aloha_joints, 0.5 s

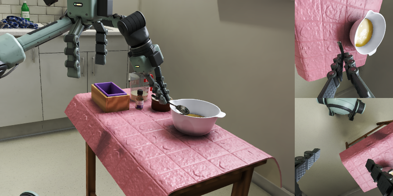R joints 134 4 -100 72 -47 98 -112, 474 85 288, 0 0 -100, 0 100 0, 116. L joints -49 122 61 105 86 -84 13, 597 350 158, 39 24 -89, 41 82 40, 6. Torso joints 234. Camera 736 -458 444, -21 92 -34, 97 25 7
[-0.848, 2.130, 1.061, 1.826, 1.493, -1.464, 0.230, 0.05, 2.334, 0.070, -1.738, 1.264, -0.814, 1.709, -1.959, 1.00, 0.234]

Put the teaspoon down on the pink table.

[-0.886, 1.986, 0.919, 1.880, 1.743, -1.018, -0.047, 0.00, 2.334, 0.070, -1.738, 1.265, -0.815, 1.708, -1.958, 1.00, 0.234]
